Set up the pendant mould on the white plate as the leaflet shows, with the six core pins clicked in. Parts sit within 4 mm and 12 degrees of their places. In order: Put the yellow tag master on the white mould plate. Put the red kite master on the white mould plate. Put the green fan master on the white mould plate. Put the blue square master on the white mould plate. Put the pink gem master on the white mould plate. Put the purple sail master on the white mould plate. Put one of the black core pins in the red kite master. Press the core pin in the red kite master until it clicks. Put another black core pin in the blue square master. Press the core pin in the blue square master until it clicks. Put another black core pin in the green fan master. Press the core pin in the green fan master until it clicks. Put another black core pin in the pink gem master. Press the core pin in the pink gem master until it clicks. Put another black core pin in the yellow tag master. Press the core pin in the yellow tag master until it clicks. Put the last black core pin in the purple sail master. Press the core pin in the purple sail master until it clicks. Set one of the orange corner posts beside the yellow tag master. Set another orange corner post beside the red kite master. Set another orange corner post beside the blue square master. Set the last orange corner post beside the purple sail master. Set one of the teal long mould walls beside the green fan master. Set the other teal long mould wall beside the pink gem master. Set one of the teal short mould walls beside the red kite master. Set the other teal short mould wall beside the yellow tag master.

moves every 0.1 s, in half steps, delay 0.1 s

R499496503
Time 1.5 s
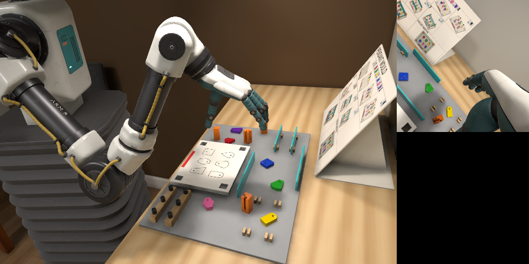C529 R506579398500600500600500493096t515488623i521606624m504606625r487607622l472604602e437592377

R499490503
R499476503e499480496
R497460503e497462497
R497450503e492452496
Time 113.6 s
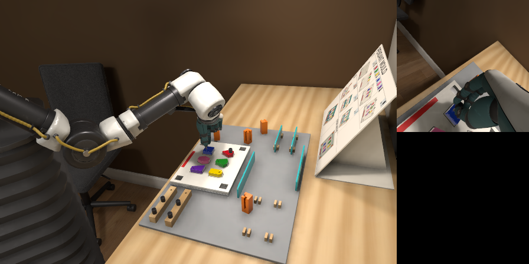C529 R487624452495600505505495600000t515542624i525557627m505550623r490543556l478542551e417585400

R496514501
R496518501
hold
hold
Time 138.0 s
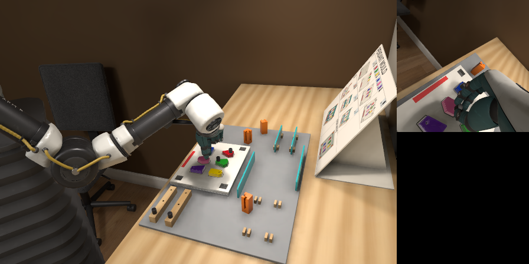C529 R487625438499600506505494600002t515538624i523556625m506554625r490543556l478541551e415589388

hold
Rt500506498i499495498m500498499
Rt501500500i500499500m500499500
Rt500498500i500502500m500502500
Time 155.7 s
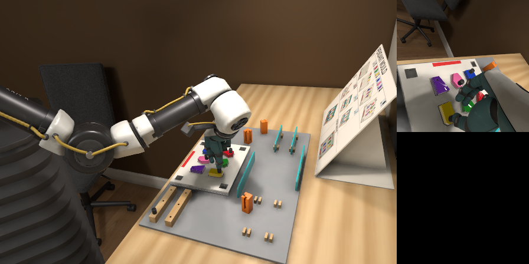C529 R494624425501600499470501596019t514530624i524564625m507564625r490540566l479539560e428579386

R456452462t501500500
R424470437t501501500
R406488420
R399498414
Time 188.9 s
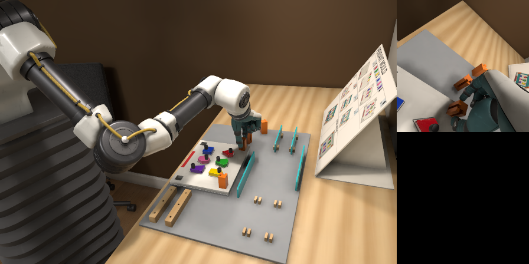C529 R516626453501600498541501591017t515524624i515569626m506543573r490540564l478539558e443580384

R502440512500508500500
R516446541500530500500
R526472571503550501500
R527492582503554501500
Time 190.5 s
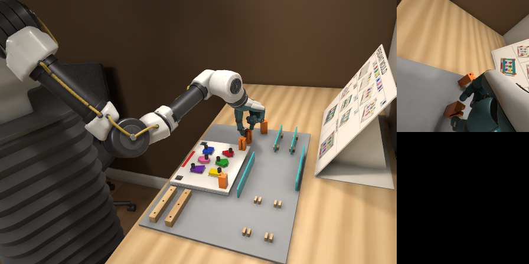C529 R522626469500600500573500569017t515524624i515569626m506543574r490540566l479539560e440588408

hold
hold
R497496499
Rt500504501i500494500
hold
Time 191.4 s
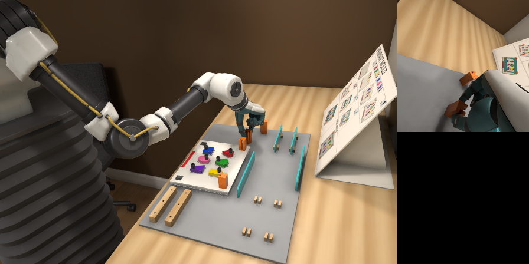C529 R522627468500600500573500569009t515529625i515562626m506543574r490540566l479539560e439589408

Rt501505498i501494498m500500499
Rt501509497i501489496m500500497r500500497l500500498
R498492501t502514496i502486495
R498462501t501514496m500500497r500500497l501500497
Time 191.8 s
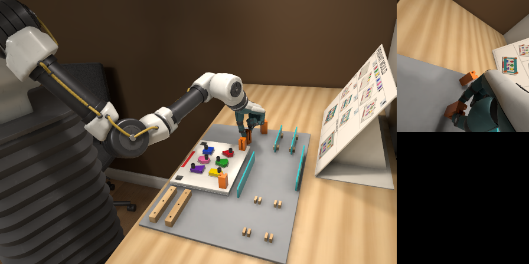C529 R522627468500600500573500569007t515529625i516560626m506544573r490540565l479539559e439589408

R494428500t501515496m500500497r500500497l501501497
R476404498502492499500m500500497
R450406496500484500500m500500497r500500497l500500498
R413436493500474500500t502514496m500500497r500500497l500500498
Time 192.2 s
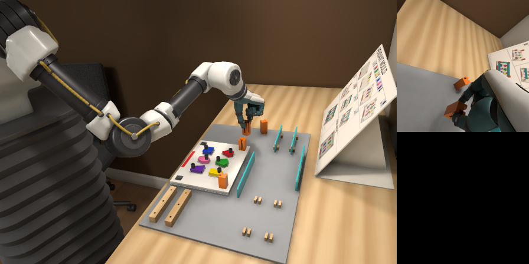C529 R521616468500600500572500570006t515530624i516560626m506544569r490540561l479540555e441587405

R381472492500464500500
R363494489501458502500m500500497r500501497l500501498
R365502488501458502500
R390528493499466503500m500500497l500501498
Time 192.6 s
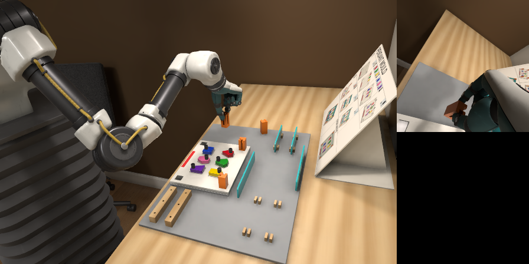C529 R501608467501600500555499584007t515530625i516560626m506544566r490540558l479540553e437587391

R425556496499476503500
R460564501501488502500m500501498r499501499l500501499
R484556501
R497532503
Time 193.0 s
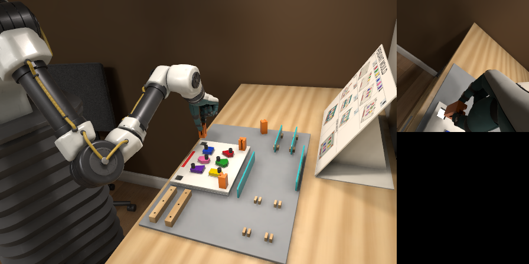C529 R485617465500600500539500592007t515530625i516560626m507544563r490541556l478541551e428590384

hold
hold
hold
hold
R498498501
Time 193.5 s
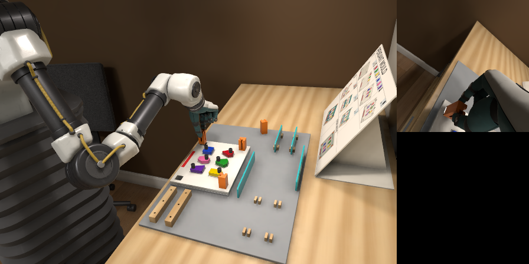C529 R485621465500600500539500592007t515530625i516560626m506545563r490542556l478542551e425592385

R501500502
R501502504498504501500
R502504506
R499504504500504500500
R499504503
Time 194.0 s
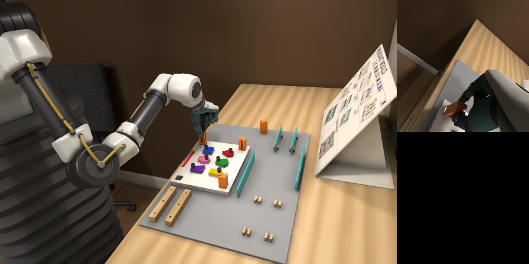C529 R485622466500600500541500591007t515530625i516560626m506545563r490542556l478542551e425593386

R498506501
hold
hold
hold
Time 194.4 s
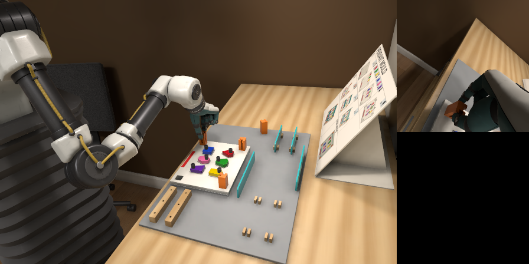C529 R485623466500600500542500591007t515530625i516560626m506545563r490542556l478542551e424593387

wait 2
R499498503
hold
Rt503514496r500501500
R499498503
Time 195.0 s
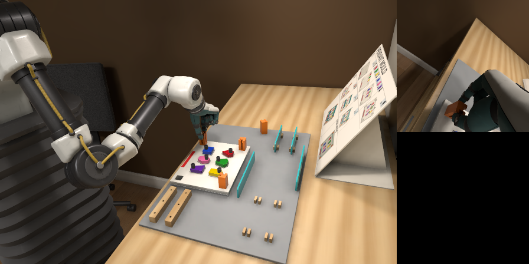C529 R485623466500600500542500591007t515530625i516560626m506545563r490542556l478542551e424593387

hold
hold
R498502501
R498506501
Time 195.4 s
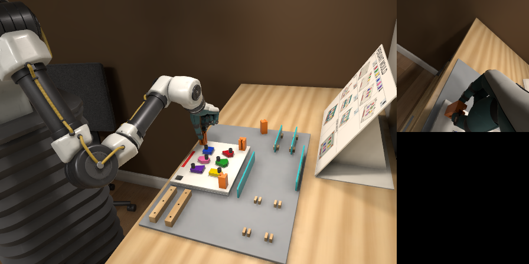C529 R485623466500600500542500591007t516530625i516560626m506545563r490543556l478542551e424593387

R498508501
R499506503
hold
hold
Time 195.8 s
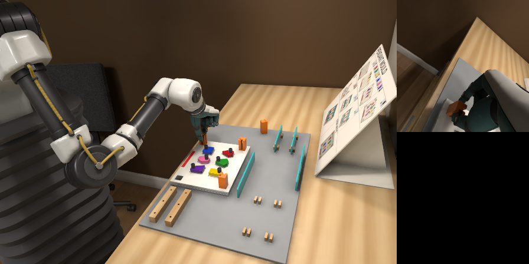C529 R485625466500600500542500591007t516530625i516560626m506545563r490543556l478542551e423594387

Rt501511497i501490497
Rt500504499i500497499
Rt500499500i500501500
Rt500497500i500503500
Rt500495500i500505500
Rt500493500i500510500m500499505r500499502l501498502
Rt499496500i499507500m500499504r500498506l501498505
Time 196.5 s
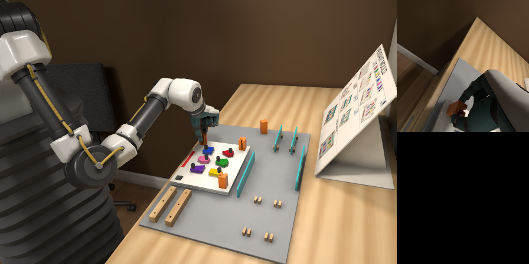C529 R485625466500600500542500591012t516527625i516563626m507545563r490543556l478542551e423594387

Rt499499500m500499509r500499504l500499504
Rm500500506r500499503l500499503
Rt500501500i500499500m500500506r500500502l500500502
Rm500500502
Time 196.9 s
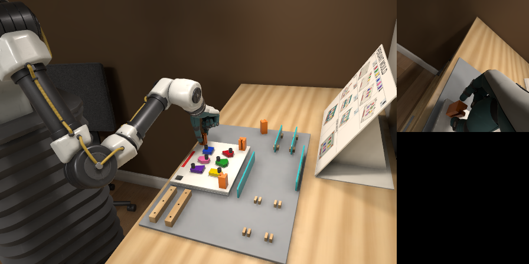C529 R485625466500600500542500591018t515523625i515570626m507543571r490541561l478540556e423594387

Rm500500502r500500502l501500502
Rr500500502
Rr500500502l501500502
R501482502r500500502
R503452503500502500500
R529440511500516500500l500500501
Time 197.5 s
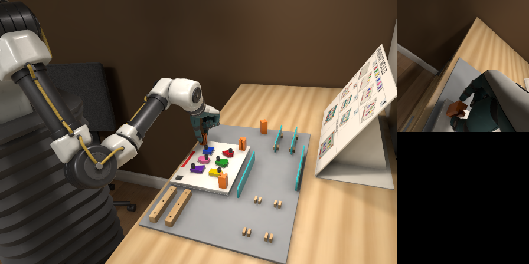C529 R485625466500600500542500591017t515524625i515569626m507543574r490541565l479539559e423593387

R571454523500540500500
R605478536498560501500
R620492542497568499500
R622500543499568498500
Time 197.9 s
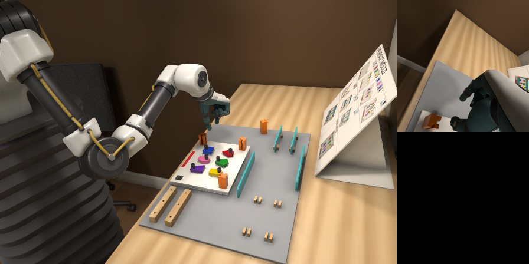C529 R497616469499600500561500579017t515524625i515569626m507543574r490541565l479539560e429593398

R623502541499570498500
R618502538499568498500
R609500535499564498500
R594500529499554496500
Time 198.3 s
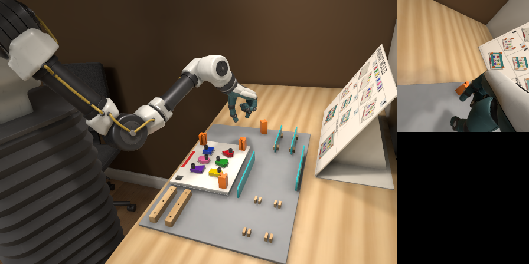C529 R522617478499600500590501543017t515524625i515569626m507543574r490541565l479539560e437589423

R573498524499542496500
R550498517499530498500
R522496508499516498500
R504496501
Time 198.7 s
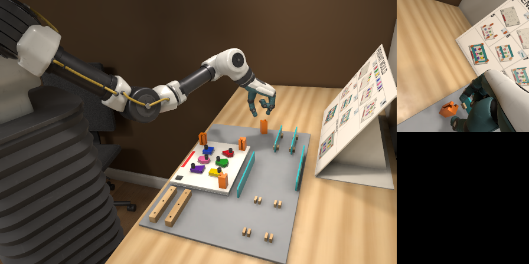C529 R538617483499600500599501514017t515524625i515569626m507543574r490541565l479539560e445578438

hold
hold
hold
hold
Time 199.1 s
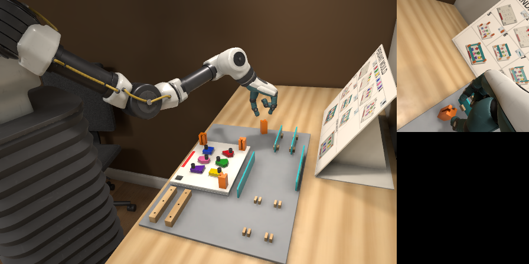C529 R539617483500600500599500511017t515524625i515569626m507543574r490541565l479539560e445578439

R496520501500498500500
R496540499500496500500
R495550497
R496538499
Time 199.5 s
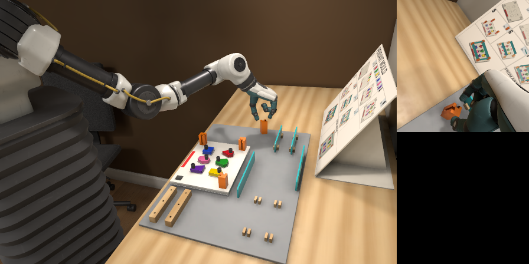C529 R538623483500600500599500513017t515524625i515569626m507543574r490541565l479539560e445578439

R496522499
hold
hold
hold
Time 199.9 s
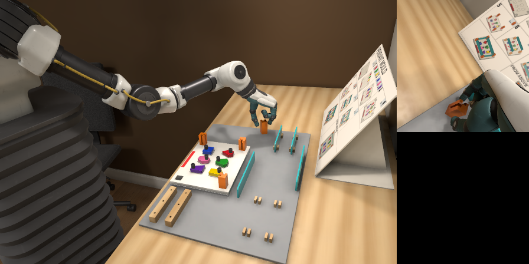C529 R538627483500600500599500513017t515524625i515569626m507543574r490541565l479539560e444578439

hold
hold
R497494499
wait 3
Rt500506500i500494500
hold
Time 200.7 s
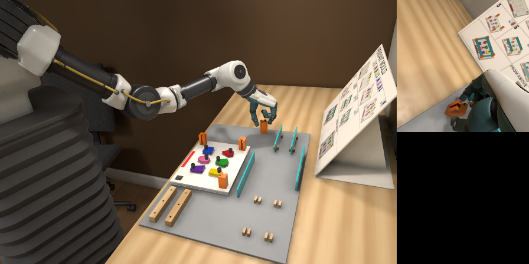C529 R538627483500600500599500513017t515524625i515569626m507543574r490541565l479539560e444578439

Rt500506500i500493500
Rt500505500i501493500
Rt500505500i501493500
Rt500503499i501495499
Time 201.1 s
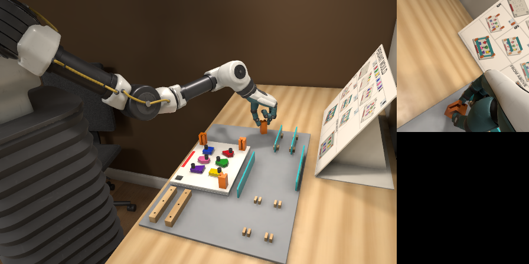C529 R538627483500600500599500513008t515530625i516562626m507543574r490541565l479539560e444578439

Rt500508497i501491496m500500498r500500499l500500498
Rt501513495i502487494m500500497r500500497l501500497
R496480501t501514495m500500497
R496450501t502514496i502488496m500500497r500500497l501501497
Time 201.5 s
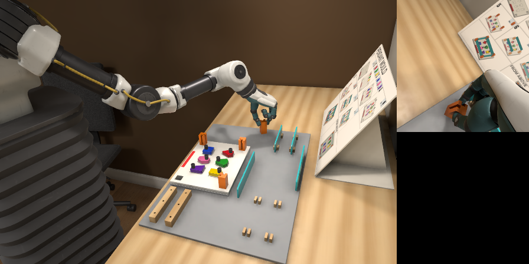C529 R538627483500600500599500513006t515531624i516560625m507544572r490541564l479539558e444578439

R492418494500502500500m500500497r500500497
R482400485500504500500m500500497l500500498
R457412466500508500500i502487496m500500497r500500497l500500498
R430450441500514500500
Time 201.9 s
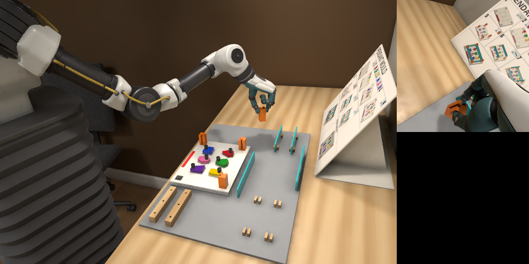C529 R536612481500600500599500511006t515531624i516561625m507544568r490541560l479540555e444579438

R409484423498518501500m500500497r500501497l500501498
R400496417498520501500
R401496419500520500500m500500497r500501498l500501498
R400498417501520502500
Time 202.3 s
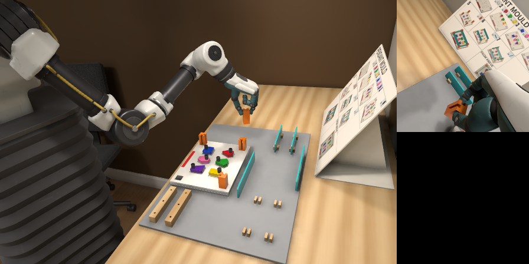C529 R519608467501600500600499499006t515531624i516561625m507544565r490541557l478541553e436589425

R400498417499520503500
R400498417499520503500m500501499r500501499l500501499
R401498419498520501500
R400498417498520501500
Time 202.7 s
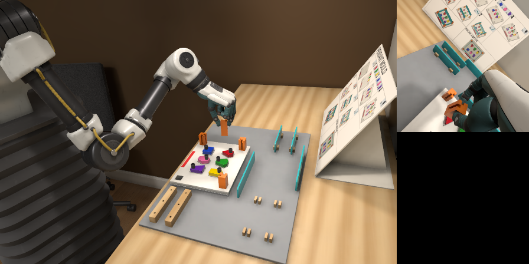C529 R500608451500600500599500486006t515531624i516561625m507544563r490542556l478542551e425596408

R400500417500522500500
R401498419501520502500
R404500421499520503500
R401500419498520501500
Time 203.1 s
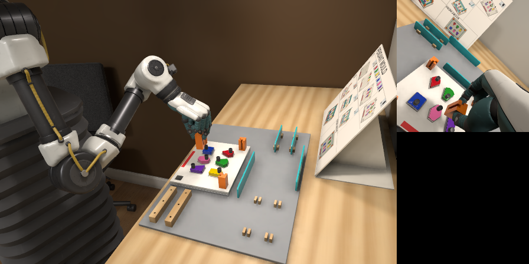C529 R481608434501600501596500473007t515531624i516561625m507545563r490542556l478542551e412598390

R416516433498518501500
R440544453498514501500
R469562477
R487560492
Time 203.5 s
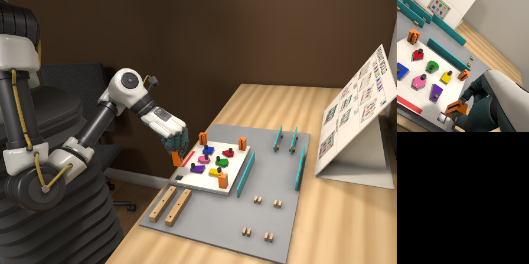C529 R467613422501600500593499462007t515531624i516561625m507545563r490542556l478542551e396595376

R496542501
hold
R499504504
hold
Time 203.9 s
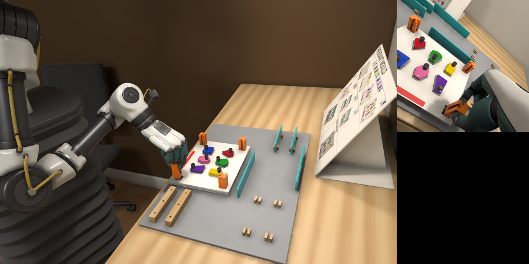C529 R466621421500600499593500462007t515531624i516561625m507545563r490542556l478542551e390594375

hold
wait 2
R502498506
R503498508
hold
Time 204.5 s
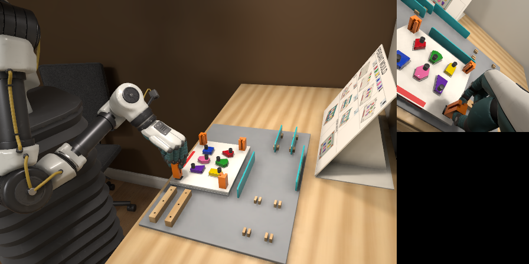C529 R466621422500600500593500462007t515531624i516561625m507545563r490542556l478542551e390595375

hold
hold
R499502503500504500500
R499506503498508501500
R501506502
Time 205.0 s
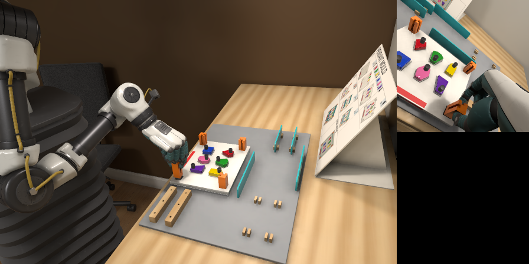C529 R466621422500600500592500461007t515531624i516561625m507545563r490542556l478542551e390595376

R501504504
R501504504
R499506503
hold
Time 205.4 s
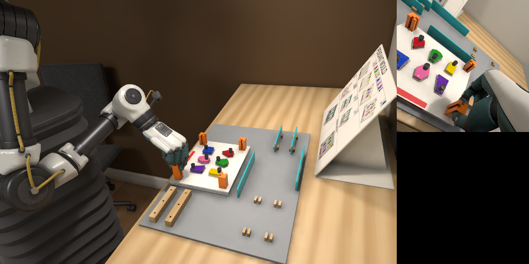C529 R466623422500600499591500459007t515531624i516561625m507545563r490542556l478542551e389596378

hold
hold
R499502503
R499506503
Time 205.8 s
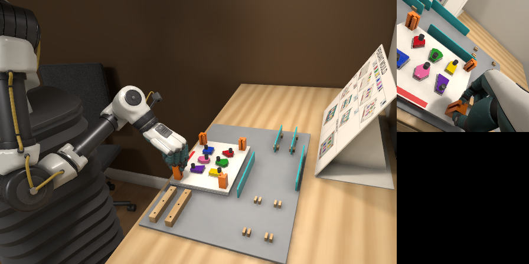C529 R466623422500600499591499459007t515531624i516561625m507545563r490542556l478542551e389596378

R499508503
R499506504
hold
R499500504
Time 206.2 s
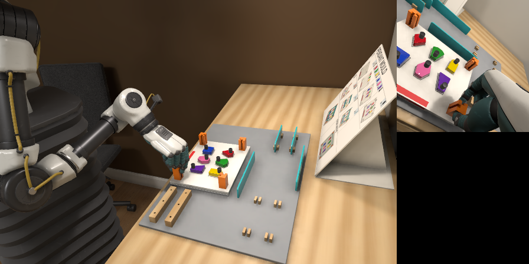C529 R466625422500600499591499459007t515531624i516561625m507545563r490542556l478542551e388596378

hold
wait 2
Rt502509498i501490497
Rt501503499i501497499
Rt500499500i500501500
